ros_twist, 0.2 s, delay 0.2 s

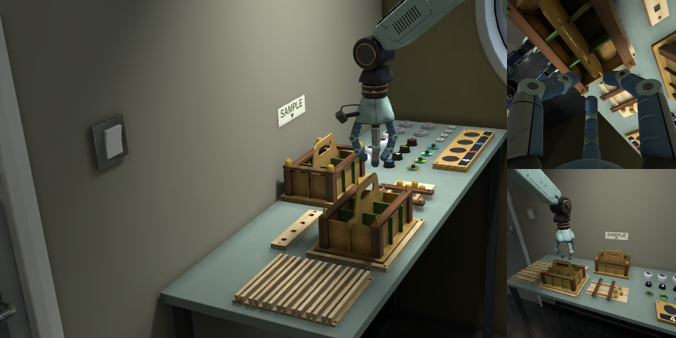R 425 -109 195, 2 1 -100, 32 -95 0, 35, tips 0 -25 147, 22 13 146, -22 13 147. Base. Camera 14 1422 772, 40 -85 -35, -91 -40 -8

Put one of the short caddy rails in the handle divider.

twist: {linear: {x: -0.014, y: -0.204, z: -0.113}, angular: {x: -0.01, y: 0.06, z: -0.49}}
gripper: {position: 0.034}
thumb: {thumb_x: 0.000, thumb_y: 0.000, thumb_z: 0.000}
index: {index_x: 0.000, index_y: 0.000, index_z: 0.000}
middle: {middle_x: 0.000, middle_y: 0.000, middle_z: 0.000}
cmd_vel: {linear: {x: 0.000, y: 0.000}, angular: {z: 0.00}}
